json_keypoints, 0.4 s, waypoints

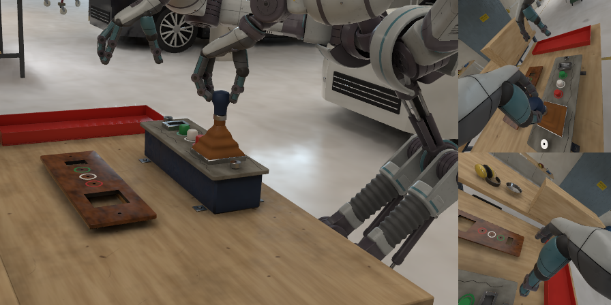R 822 -16 290, 0 0 -100, 100 0 0, 119, tips 21 -14 152, 30 130 154, 6 130 155. L 655 269 257, 0 0 -100, -80 61 0, 36, tips 20 -28 153, 30 -85 155, 5 -84 154. Base. Camera 1106 1714 606, -30 -90 -31, -95 30 6
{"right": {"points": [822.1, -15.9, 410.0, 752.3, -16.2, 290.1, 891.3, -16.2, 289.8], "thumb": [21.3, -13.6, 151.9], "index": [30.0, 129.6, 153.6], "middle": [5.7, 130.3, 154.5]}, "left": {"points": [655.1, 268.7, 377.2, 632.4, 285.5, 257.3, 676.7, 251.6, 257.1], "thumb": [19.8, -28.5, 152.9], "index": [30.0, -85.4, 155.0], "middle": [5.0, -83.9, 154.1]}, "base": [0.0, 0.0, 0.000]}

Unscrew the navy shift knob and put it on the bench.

{"right": {"points": [821.1, -17.1, 410.6, 751.6, -17.1, 290.6, 890.6, -17.1, 290.6]}, "left": {"points": [653.4, 267.8, 377.4, 633.7, 271.5, 257.3, 674.6, 264.1, 257.5], "thumb": [23.4, -52.0, 147.1], "index": [29.2, -66.6, 150.0], "middle": [5.6, -76.2, 151.4]}, "base": [0.1, -0.2, 0.000]}
